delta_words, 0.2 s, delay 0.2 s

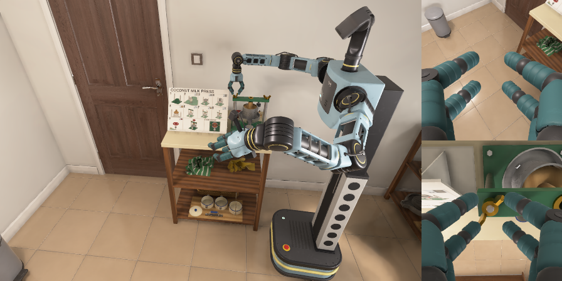R 166 636 1530, 2 100 7, 99 -1 -11, 26, tips 18 -21 131, 19 21 131, -19 20 131, -19 -21 131. L 23 432 603, -62 56 55, 66 0 75, 25, tips 19 20 131, 19 -21 131, -19 -21 131, -19 20 131. Base. Camera 907, 0 56 83, 100 0 0

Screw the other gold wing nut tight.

R left 3 down 16 near 4 tipnear 4 ccw 1 tipleft 1 close 15t500506498i500491497m500491497r500509497 L right 1 near 1 close 1t500500500i500500499m500499500r500500500 B500500500
